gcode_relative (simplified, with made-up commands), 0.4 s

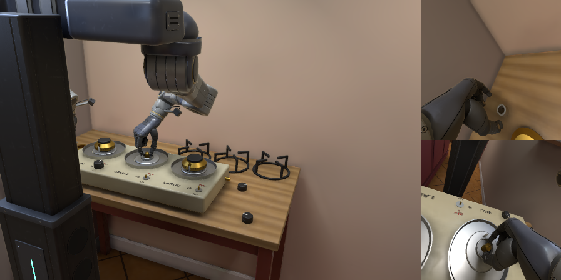R 445 92 110, 0 0 -100, -87 50 0, 13, tips 15 27 124, 15 67 126, 6 43 74, -10 40 66, -21 39 59. L 561 566 67, 0 0 -100, -64 -77 0, 39, tips 15 -9 124, 15 -84 126, 6 -44 74, -10 -40 66, -22 -40 59. Base. Camera -564 -544 637, 87 32 -37, 36 -93 3

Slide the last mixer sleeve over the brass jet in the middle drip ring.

T1 G91 G1 X0.4 Y0.1 Z0.3 A-0.5 B-0.4 C-1.9 S8.5
T1 M100 (thumb) -0.1 4.1 0.0
T1 M100 (index) 0.2 -5.6 0.1
